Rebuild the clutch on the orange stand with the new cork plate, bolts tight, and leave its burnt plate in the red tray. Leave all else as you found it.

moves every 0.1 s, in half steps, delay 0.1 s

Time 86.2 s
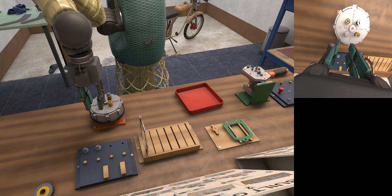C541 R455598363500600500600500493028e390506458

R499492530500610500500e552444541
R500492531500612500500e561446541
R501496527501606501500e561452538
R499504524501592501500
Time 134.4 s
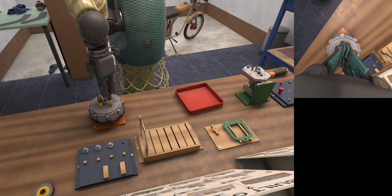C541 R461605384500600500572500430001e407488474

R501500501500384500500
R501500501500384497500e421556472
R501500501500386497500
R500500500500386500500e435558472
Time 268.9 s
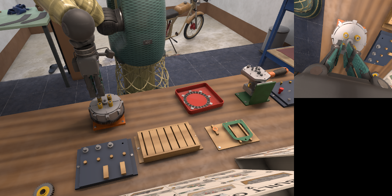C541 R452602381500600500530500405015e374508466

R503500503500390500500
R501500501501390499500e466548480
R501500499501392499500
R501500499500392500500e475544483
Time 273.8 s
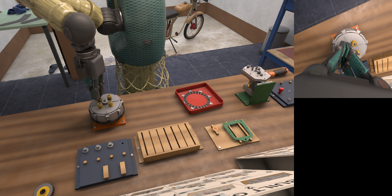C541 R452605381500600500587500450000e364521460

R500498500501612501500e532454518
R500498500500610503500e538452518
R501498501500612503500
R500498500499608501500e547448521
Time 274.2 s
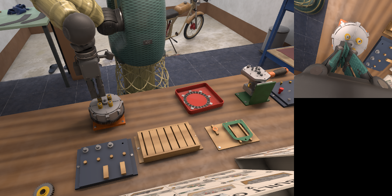C541 R452605381500600501521500402000e371512464

R500498500499594501500
R500498500500574500500e537466514
R500498500501554501500
R500498500500536503500e520484506
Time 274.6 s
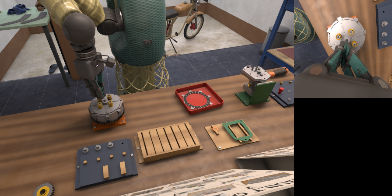C541 R452605381501600500458500409000e380503468

hold
R499498501500504500510
R499498501500500500509
hold
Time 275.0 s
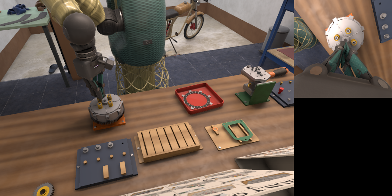C541 R452605381500600500448500415008e383501469

hold
R503496500500484500500
R501488499500454500500
R500486500500424500500e462532490
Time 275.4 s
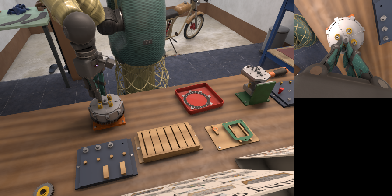C541 R452604381500600500456500410015e382501469

R501492501500402500500e451546481
R500498500500392500500e451552479
R500500500500390500500
R501500501500388500500e460550480
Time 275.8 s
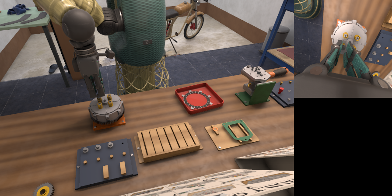C541 R452602381500600500528500404015e373510465

R501500501500388500500
R500502500501390499500e468548482
R503500500501392499500
R501500501500394500500e476542484
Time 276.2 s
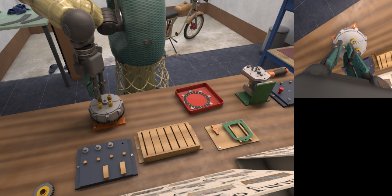C541 R452602381500600500590500456015e365520461

R501498501500394500500
R501500501500394500500e480538486
R503500500499394499500
R501500501501394499500
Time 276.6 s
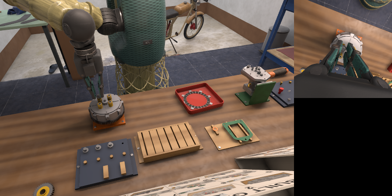C541 R452602381499600500594501534015e361528458

R501498501500392500500e487532487
R503500500500394500500
R500502500500394500500
R500500500500392500500e489528491
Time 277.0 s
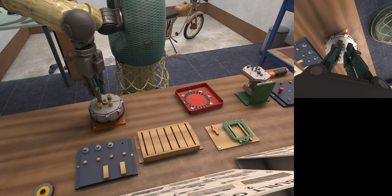C541 R452602381499600500541500591015e358535456

R501498501500394500500
R501500501501396499500e490528490
R501498501501394499500
R500500500499394499500
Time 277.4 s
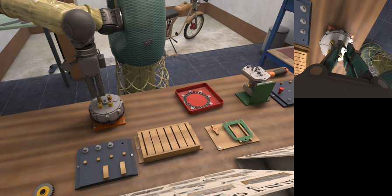C541 R452602381500600501462499593015e356540454

R501500501499396499500e493524493
R501500501500396500500
R500504500500404500500
R503512500500412500500e496522493
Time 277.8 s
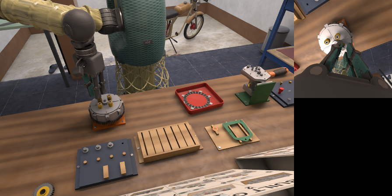C541 R452602381500600500408500539015e355545452

R501514501500436500500
R500508500500470500500
R501500501500492500485
hold
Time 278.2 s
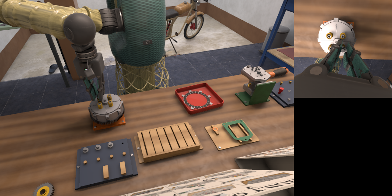C541 R452605381500600500400500502015e354548451

hold
R500498500
hold
hold
R500498500500518500500
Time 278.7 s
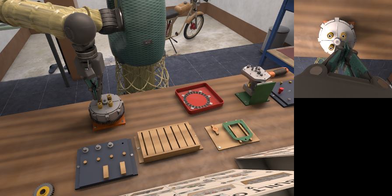C541 R452605381500600500400500502001e354548451

R500498500500536500500
R500498500500554500500
R501498501500572500500e503490503
R501498501499588501500
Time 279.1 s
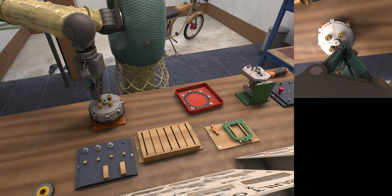C541 R452605381500600500403500526001e354546452

R500498500499598501500e504484504
R500498500501604501500
R500498500501606501500
R500498500499606501500e507478507
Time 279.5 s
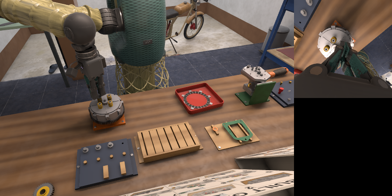C541 R452605381500600500444500583001e355543453

R501498501499604501500
R500498500500604500500e507478507
R500498500501604501500
R500498500501606501500e511474509
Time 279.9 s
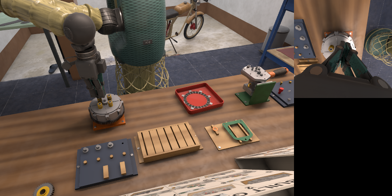C541 R452605381500600500520500598001e356538455

R501498501500606503500
R501498501500604503500e511472509
R500498500500604500500
R500500500500606500500e514470511
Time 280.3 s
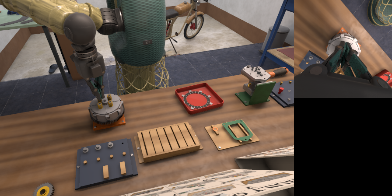C541 R452605381500600500584500555000e359532456

R500498500501604501500
R500498500501604501500e520466511
R501498501500606503500e520466511
R501500501500610503500
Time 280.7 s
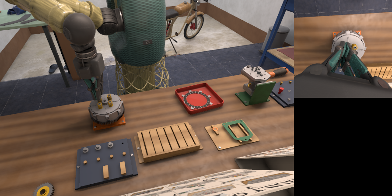C541 R452605381500600500598500479000e362525459

R500498500500610500500e527456516
R500498500500610500500e528458517
R500498500501610501500e534454517
R500498500500610503500e540452517
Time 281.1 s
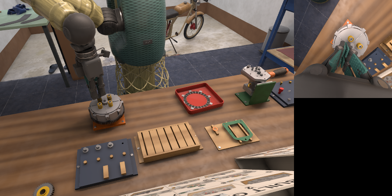C541 R452605381500600500550500414000e368516462

R501498501500604503500
R500498500499592501500e541456518
R500498500500576503500
R500498500501558501500
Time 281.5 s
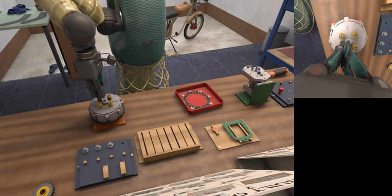C541 R452605381500600500476500403000e377506466

R500498500500538500500e518482507
R500498500499518501500
R500498500499504501510
R500498500500500500509
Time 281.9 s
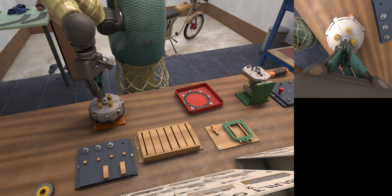C541 R452605381500600500448500415000e381502468

hold
hold
R501498501499486501500
R501488501499456501500e477520494
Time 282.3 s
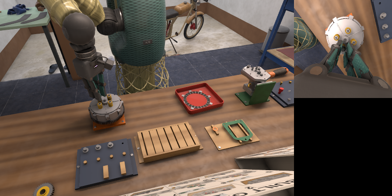C541 R452605381500600500448500415015e381502468

R501484501500426500500e460536489
R500492500501404499500e455546483
R500498500500394500500e456550479
R501500501500388500500
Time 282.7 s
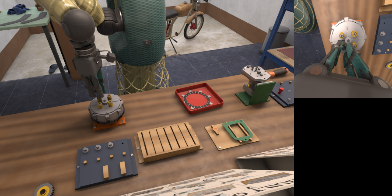C541 R452602381500600500495500400015e374508466

R501500501500388500500e463548480
R503500500500388500500
R500500500500390500500e470546482
R500500500500392500500
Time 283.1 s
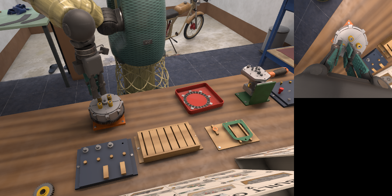C541 R452602381500600500571500430015e366518462

R500500500501392499500e477540486
R501500501501394499500
R501500501500396500500e482536487
R501500501499394499500
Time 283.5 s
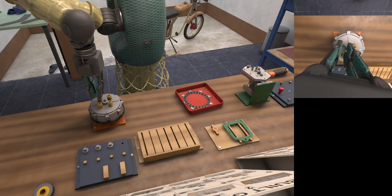C541 R452603381500600500600500503015e361527459

R501500501500392500500e484534487
R501500501500394500500
R500500500500394500500e490528490
R501498501500394500500
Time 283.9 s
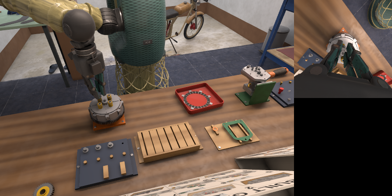C541 R452603381500600500567500574015e358534456

R503500500500394500500e490528490
R503500500499394499500
R500502500501394499500
R499498501500394500500e494524492
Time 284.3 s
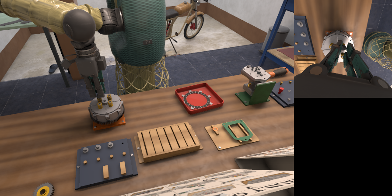C541 R452603381500600500493500600015e356540454

R503498500500394500500
R501500501500396500500
R501500501500396500500e493522493
R501502501499402499500
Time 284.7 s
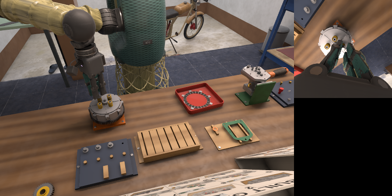C541 R452603381499600500424499565015e355544453

R500512500501412499500
R501514501500434500500
R503508500500466500500
R501500501500492500485
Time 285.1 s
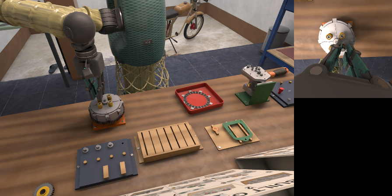C541 R452604381500600500400500506015e354548451

hold
hold
hold
hold
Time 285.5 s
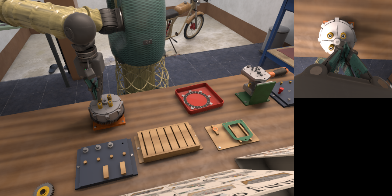C541 R452605381500600500400500502001e354548451

hold
R500498500500516500500e499504499
R500498500500534500500
R500500500500554500500
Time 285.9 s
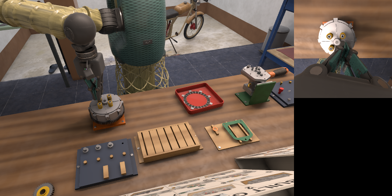C541 R452605381500600500401500511001e354548451

R501500501499572501500e504488504
R501500501499588501500
R500500500500598500500e504484504
R500500500501604501500
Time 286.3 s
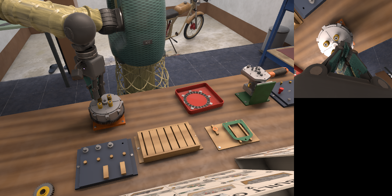C541 R452605381500600500422500563001e354546452

R500500500501606501500e507480504
R501500501500606503500
R500500500499604501500e507480507
R500500500500604500500
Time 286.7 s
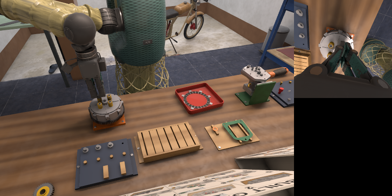C541 R452605381500600500491500600001e356541453

R500500500500604500500e510476507
R501500501501604501500
R500500500501606501500e511474509
R500500500501606501500
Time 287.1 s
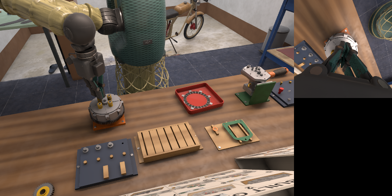C541 R452605381500600500564500577000e357536455

R500500500500606503500e513472507
R501500501500606503500
R500500500501604501500e516470510
R500500500500604500500
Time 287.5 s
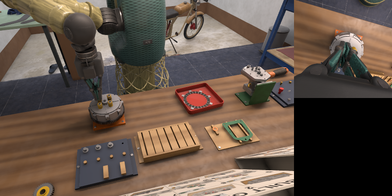C541 R452605381500600500600500508000e360530457

R500500500501608501500e518466513
R501500501500608503500
R500500500500610503500e525460514
R500500500499610501500
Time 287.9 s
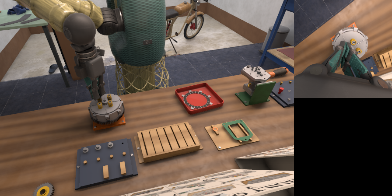C541 R452605381500600500575500433000e364522460

R500500500500610500500e530456516
R500500500501610501500e535454516
R500500500501604501500e540454517
R500500500500592503500e540458517
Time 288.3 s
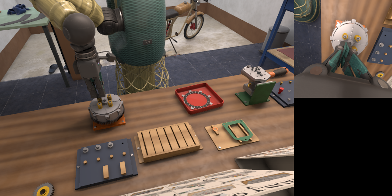C541 R452605381501600500502500400000e371513464

R500500500500576503500
R500500500500556503500e530472510
R500500500499538501500
R500500500500518500500
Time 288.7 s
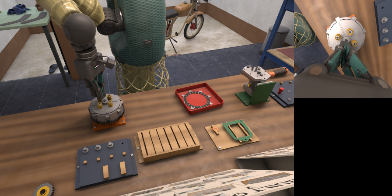C541 R452605381500600500452500412000e378505467

R500500500501504501510
R500500500501500501509
hold
hold
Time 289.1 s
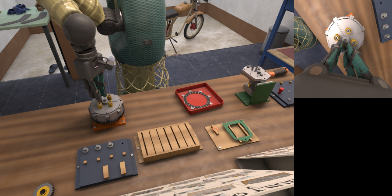C541 R452605381500600501448500415015e379504467

R501496501500488500500
R501488501499456499500e476518496
R501484501499426499500e462534490
R500492500500404500500e458544483
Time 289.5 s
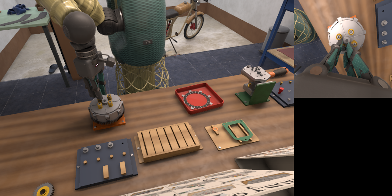C541 R452603381500600500468500405015e377505467

R501498499500392500500e459550479
R501500499500390500500
R500500500500388500500e465548482
R501500501500392500500
